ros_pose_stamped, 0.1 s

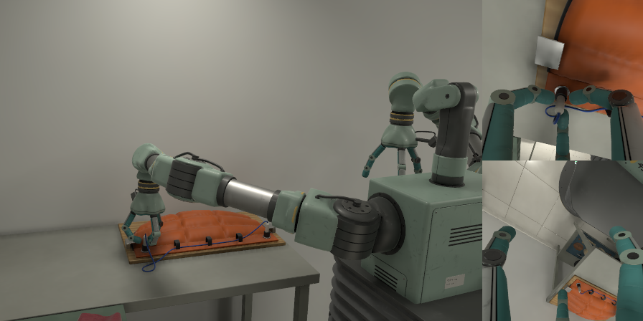R 295 -105 257, 0 0 -100, 0 100 0, 142, tips 0 -82 147, 71 41 147, -71 41 147. L 569 509 42, -8 7 -99, 66 -74 -11, 24, tips 0 19 132, 18 -11 132, -17 -10 132. Base. Camera -678 777 607, 89 -39 -24, -40 -92 3
right_pose: {position: {x: 0.2952, y: -0.1054, z: 0.2573}, orientation: {x: 0.000, y: -1.000, z: 0.000, w: 0.001}}
right_gripper: {position: 0.1421}
right_thumb: {thumb_x: 0.0000, thumb_y: -0.0818, thumb_z: 0.1467}
right_index: {index_x: 0.0707, index_y: 0.0408, index_z: 0.1467}
right_middle: {middle_x: -0.0707, middle_y: 0.0408, middle_z: 0.1467}
left_pose: {position: {x: 0.5692, y: 0.5090, z: 0.0420}, orientation: {x: -0.933, y: -0.355, z: 0.026, w: 0.049}}
left_gripper: {position: 0.0239}
left_thumb: {thumb_x: 0.0000, thumb_y: 0.0191, thumb_z: 0.1319}
left_index: {index_x: 0.0180, index_y: -0.0106, index_z: 0.1320}
left_middle: {middle_x: -0.0174, middle_y: -0.0097, middle_z: 0.1319}
base: {forward: 0.0000, left: 0.0000, turn_left: 0.000}

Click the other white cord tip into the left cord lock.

right_pose: {position: {x: 0.2955, y: -0.1053, z: 0.2572}, orientation: {x: 0.000, y: -1.000, z: 0.000, w: 0.002}}
left_pose: {position: {x: 0.5685, y: 0.5096, z: 0.0443}, orientation: {x: -0.933, y: -0.355, z: 0.025, w: 0.049}}
left_gripper: {position: 0.0255}
left_thumb: {thumb_x: 0.0000, thumb_y: 0.0199, thumb_z: 0.1321}
left_index: {index_x: 0.0192, index_y: -0.0114, index_z: 0.1320}
left_middle: {middle_x: -0.0179, middle_y: -0.0104, middle_z: 0.1329}
